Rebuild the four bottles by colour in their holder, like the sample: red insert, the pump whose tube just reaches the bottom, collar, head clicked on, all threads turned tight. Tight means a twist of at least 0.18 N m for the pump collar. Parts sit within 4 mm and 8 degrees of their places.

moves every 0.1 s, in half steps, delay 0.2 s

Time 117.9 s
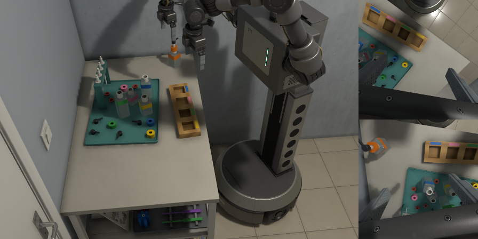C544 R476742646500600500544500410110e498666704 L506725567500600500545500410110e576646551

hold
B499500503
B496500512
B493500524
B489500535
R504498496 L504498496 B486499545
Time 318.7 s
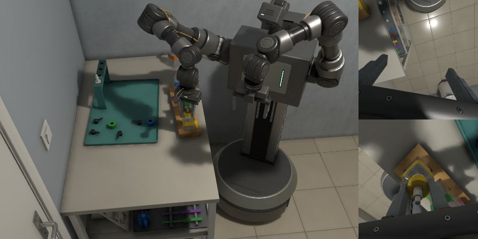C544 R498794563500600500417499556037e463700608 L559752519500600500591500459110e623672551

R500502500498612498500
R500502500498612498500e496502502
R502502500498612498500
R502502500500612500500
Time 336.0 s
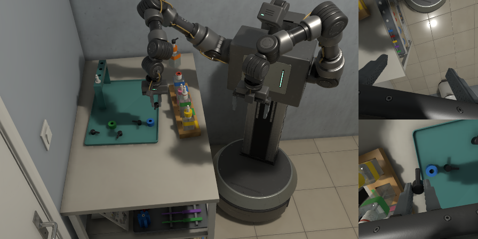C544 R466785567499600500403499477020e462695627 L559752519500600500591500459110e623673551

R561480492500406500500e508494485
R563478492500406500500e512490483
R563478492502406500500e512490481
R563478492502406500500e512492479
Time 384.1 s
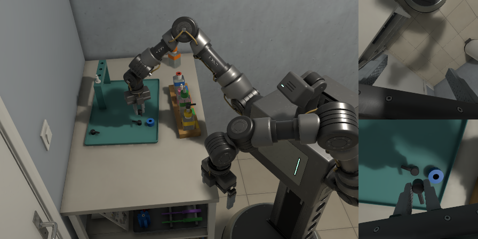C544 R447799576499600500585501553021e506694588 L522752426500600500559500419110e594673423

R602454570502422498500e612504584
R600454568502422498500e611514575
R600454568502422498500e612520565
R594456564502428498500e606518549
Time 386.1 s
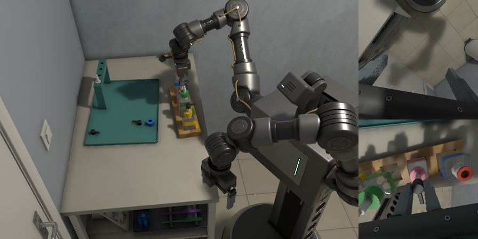C544 R491786606500600500482500598021e550700616 L522752426500600500559500419110e594673423

R500526500500500500500
R500530500
R500536500
R500534500
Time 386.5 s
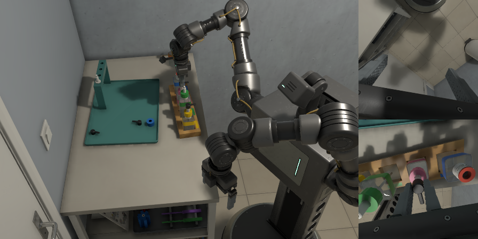C544 R491788606499600501483499598021e550701617 L523752426500600500559500419110e594673423

hold
R500516498
R500504498
R500494500
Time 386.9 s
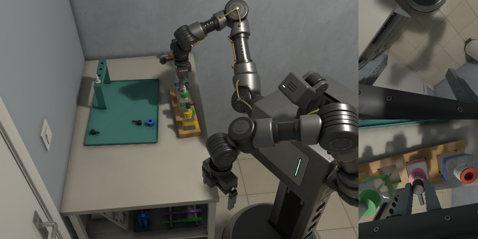C544 R491789606499600501483499599021e550702617 L523752426500600500559500419110e594673423

R500486498
R502486498
R502492498
hold
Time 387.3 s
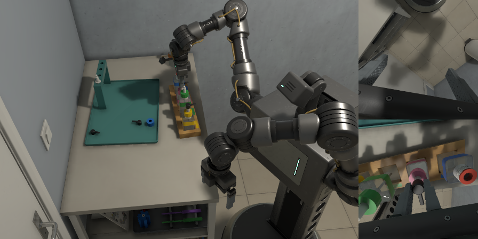C544 R490788606500600500482500598021e550701616 L522752427500600500559500419110e594673423

hold
R500508500
R500512500
R500508500
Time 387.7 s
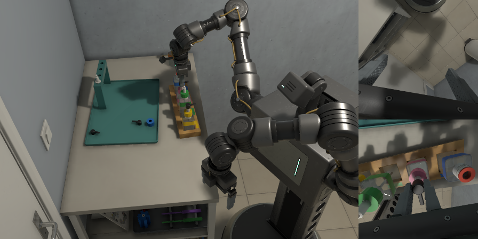C544 R491787606500600500482500598021e550700616 L522752426500600500559500419110e594673423

hold
hold
hold
R502500498500500500516
hold
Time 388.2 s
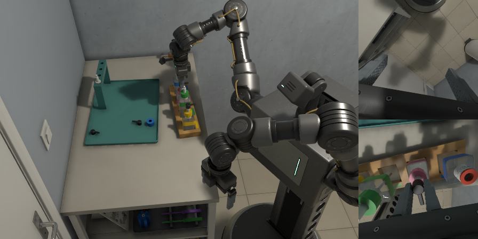C544 R491789606500600500482500598021e550701617 L522752426500600500559500419110e594673423

R500500500
hold
R500484500
R498454498
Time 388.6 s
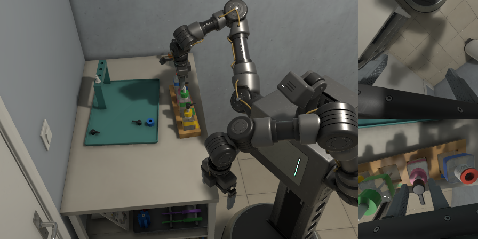C544 R491789606500600500482500598037e550701617 L522752426500600500559500419110e594673423

R485444488500502500500
R464462474500508500500
R437494462500514500500
R413530449500516500500
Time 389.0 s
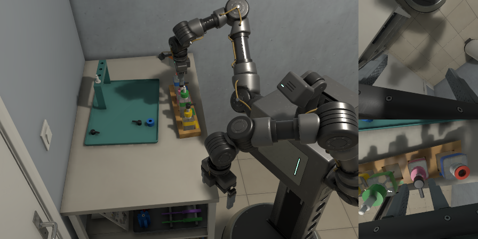C544 R489782605500600500483500599037e550697614 L522752427500600500559500419110e594673423

R401552442500518500500
R398558436500520500500
R400554434500522502500
R402552436500522502500
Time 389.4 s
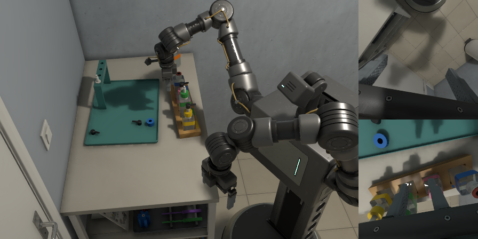C544 R472786595501600500495500600037e531700611 L522752426500600500559500419110e594673423

R400554436500520502500
R402556438500520502500
R421556450500516502500
R453554471500510502500
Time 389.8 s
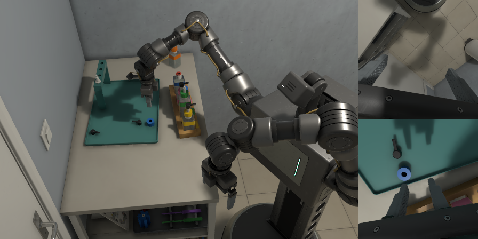C544 R448799579501600500513500599037e500710599 L522752426500600500559500419110e595673423

R479538488
R494516495
hold
hold
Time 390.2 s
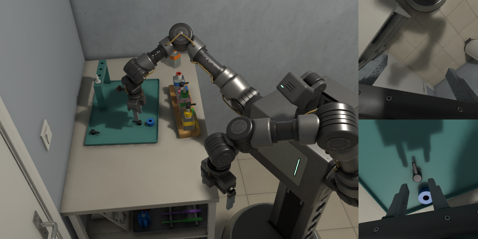C544 R439809573501600500519500598037e493715594 L522752426500600500559500419110e594673423

hold
R500522500
R502544500
R502550500500502500500
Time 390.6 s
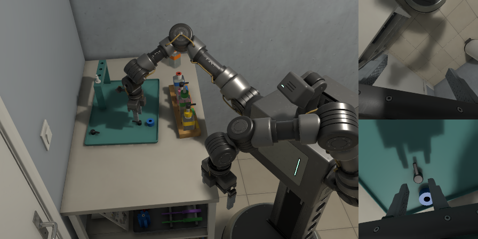C544 R439810573500600500519500598037e492716595 L522752426500600500559500419110e594673423

R500542500
R500524500
hold
hold
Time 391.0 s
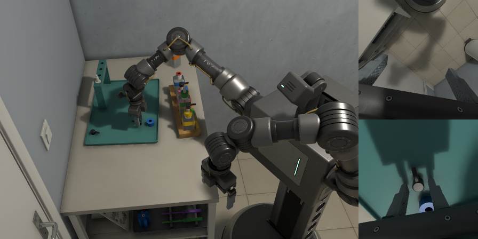C544 R439819573500600500520500598037e490720595 L522752427500600500559500419110e594673423

hold
R500500500500500500463
hold
hold
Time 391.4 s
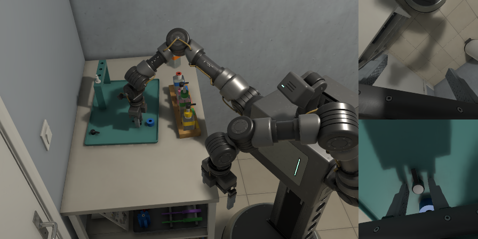C544 R439820573500600500520500598037e490721595 L522752426500600500559500419110e594673423

hold
R502494498
R504470500500504500500
R510444501500512500500
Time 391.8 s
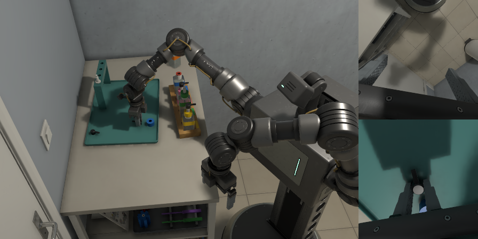C544 R439820573500600500520500598021e490721595 L522752426500600500559500419110e594673423

R528436505500536500500
R545440509500562500500
R557442512500582500500e550484539
R565440515500592498500e559466530
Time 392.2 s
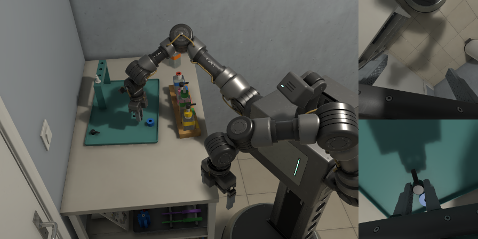C544 R443809574499600500539500592021e497716600 L522752426500600500559500419110e594673423

R569438515500596498500e567444517
R569436513500598498500e571442513
R569436511498596498500e574442507
R571438513498596498500e575454510
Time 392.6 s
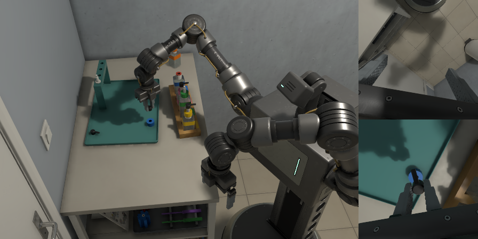C544 R457796577499600500589500546021e512707606 L522752427500600500559500419110e594673423

R569438515500598498500e575468515
R569438515500600500500e580462506
R569436513500598500500e585452494
R569434513500598498500e583460494
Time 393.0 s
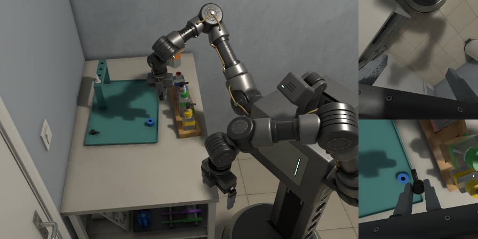C544 R471782580499600500597501476021e529698608 L522752426500600500559500419110e594673423

R569436513498596498500e579472496
R567440513498594498500
R555456512500580498500
R543476508500564500500
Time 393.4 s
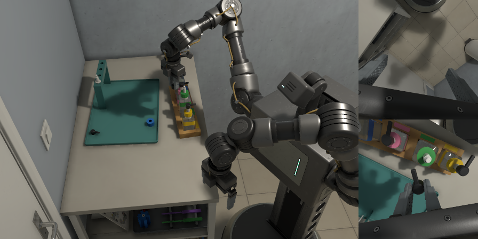C544 R486768583499600500556500417021e547691608 L522752426500600500559500419110e594673423

R526508505500538500500
R510534501500516498500
R502530500500506498500
hold
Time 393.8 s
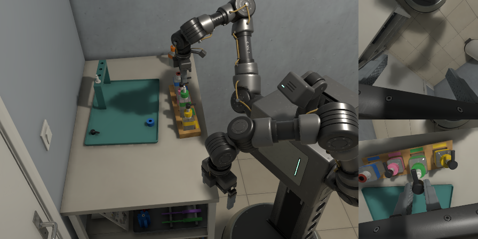C544 R495766584500600500519500402021e552693610 L523752426500600500559500419110e594673423

hold
hold
hold
hold
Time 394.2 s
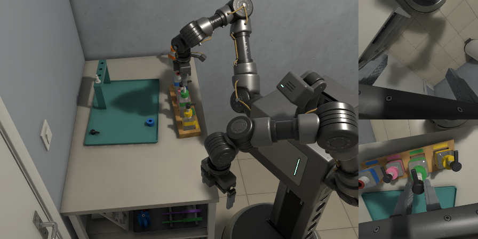C544 R495769585500600500517500402021e552694611 L522752426500600500559500419110e594673423

hold
R500500502
hold
hold
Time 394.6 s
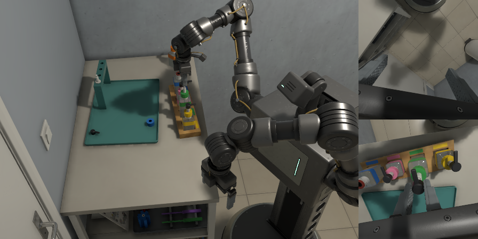C544 R495769585500600500518500402021e552693611 L522752426500600500559500419110e594673423

hold
R500508498500502500500
R500516498
R500514498
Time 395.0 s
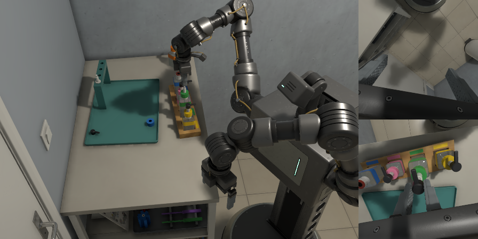C544 R495769585500600500517500402021e552694611 L522752426500600500559500419110e594673423

R500510500
R500510500
R500512498
R500520500
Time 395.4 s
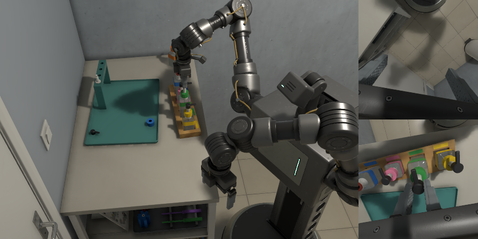C544 R495772584500600500517500401021e551695612 L522752426500600500559500419110e594673423

R500526502498500500500
R500532500
R500538500
R498534502
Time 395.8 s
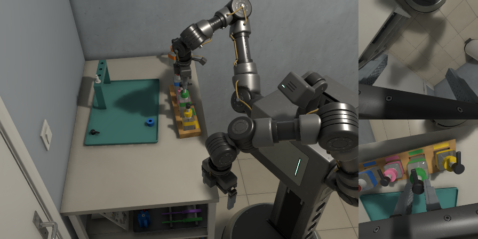C544 R495773584499600500517500401021e551697613 L523752426500600500559500419110e594673423

R500526500
R500514500
R500502502
R500492502
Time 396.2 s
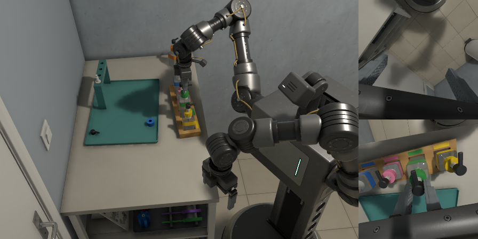C544 R495775584499600500516500401021e550698614 L523752426500600500559500419110e594673423

R500484500
R502484498
R502492498
hold
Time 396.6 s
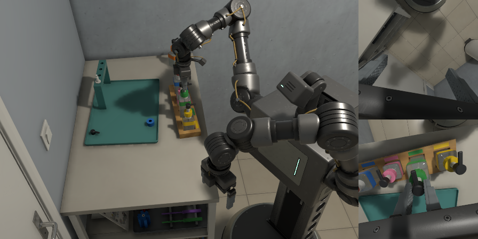C544 R494773584500600499517499401021e551696613 L522752427500600500559500419110e594673423

hold
R500510500
R500518500
R500514500
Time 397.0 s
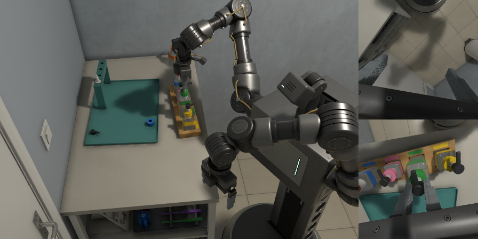C544 R495773584500600499517499401021e550697613 L522752426500600500559500419110e594673423

hold
R500502500
hold
R500502500500500500519
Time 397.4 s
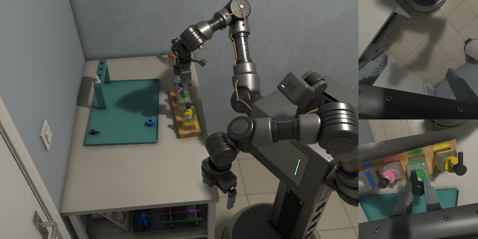C544 R495775584500600499517499401021e550698614 L522752426500600500559500419110e594673423

hold
hold
hold
R500496500
R500478500
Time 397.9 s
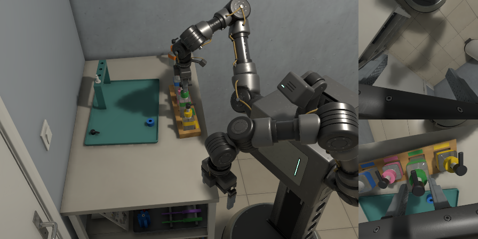C544 R495775584500600499516499401040e550698614 L522752426500600500559500419110e594673423

R500460500
R502454498
R502460498
R500476500
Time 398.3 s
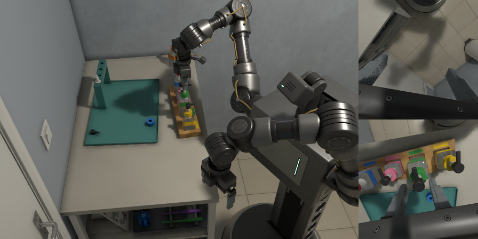C544 R495770584500600499517499401040e552694611 L522752426500600500559500419110e594673423

hold
hold
hold
hold
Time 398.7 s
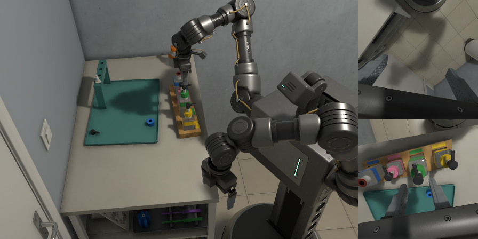C544 R495765584500600499517499401040e553692610 L522752426500600500559500419110e594673423

hold
R502500498
hold
hold
R500498498
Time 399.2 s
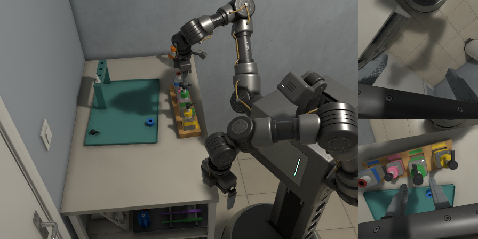C544 R495765584500600499517499401040e553692610 L522752426500600500559500419110e594673423

R500492498e500488496 L500492500e500492500
R500478500e500476496 L500478500e500480500
R502466500e498466498 L500466498e500466500
R502454500e500456498 L502454500e502458502
R500448500e501452494 L502448500e504454502
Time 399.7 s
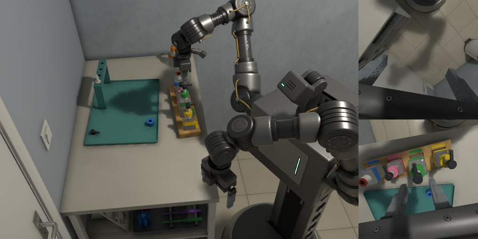C544 R495762584500600499517499401040e554688609 L522749426500600500559500419110e595669423

R500450500e500454496 L500450500e502456502
R500458500502500500500e498458500 L500458498e500458500
R500458500e498458500 L500458500e500458500
R500460500e500460500 L500460500e500460500
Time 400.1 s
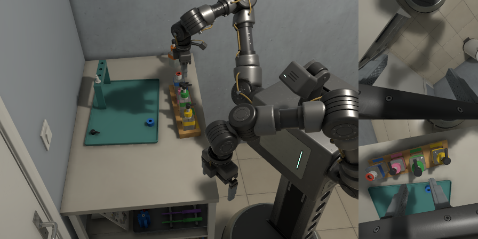C544 R495751584500600500517500401040e554677608 L522738426500600500559500419110e595659423

R500460500e500460500 L500460500e500460500
R502460500e500460502 L500462500e498460500
R502460500e500460502 L500460500e500458498
R500464500e500462502 L502464500e498460498
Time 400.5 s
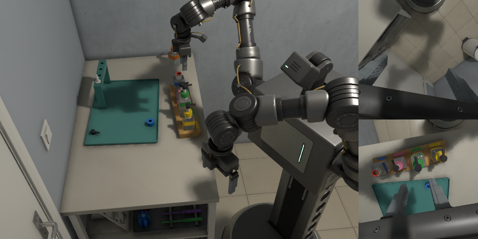C544 R495742584500600500517500401040e554668608 L522729426500600500559500419110e595650423

R500472500e495466506 L500472500e496462496
R500486500e497482506 L500486500e496478498
hold
hold
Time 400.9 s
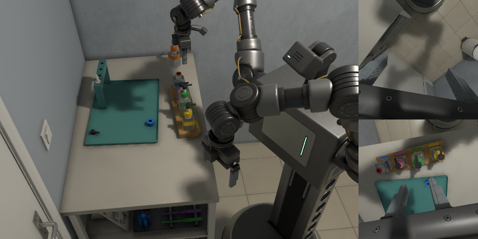C544 R495735584500600500516500401040e553662609 L522722426500600500559500419110e594642423

hold
hold
hold
B500500505
B500500512
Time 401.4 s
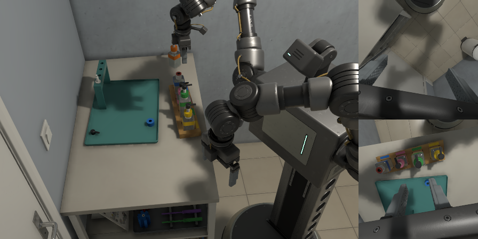C544 R495735584500600500517500401040e553662609 L522722426500600500559500419110e594643423

B500500521
R500498496 L500500496 B500500529
B500500536
R500498496 L502500496 B500500543
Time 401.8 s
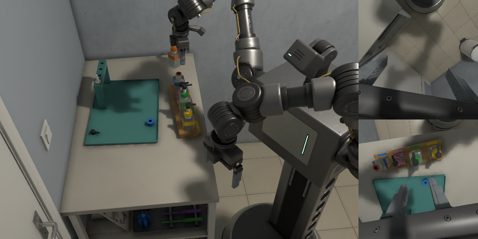C544 R491735579500600500521500402040e547662606 L525722423500600500563500422110e599643422

B500500549
B500500555
B500500561
R500500498 B500500566
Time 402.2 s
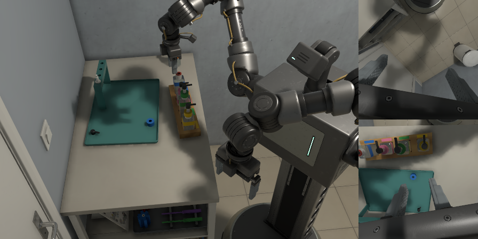C544 R481735562500600500534500406040e532662595 L537722411500600500573500431110e610643421

B500500569
L502498498 B500500573
B500500578
B500500580
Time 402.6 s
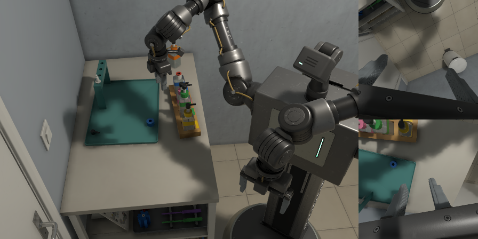C544 R471735534500600500552500415040e513662576 L556722398500600500585500447110e627642422

R500498498 L502500500 B500500582
B500500582
B500500582
B500500582
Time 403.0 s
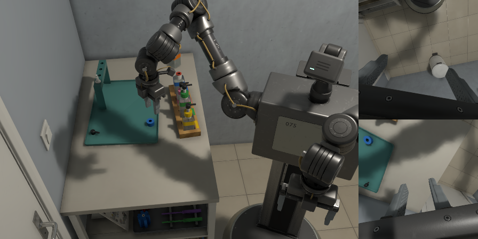C544 R467735498500600500572500430040e497661549 L583722388500600500595500470110e645642429

B500500582
B500500580
B500500576
B500500573
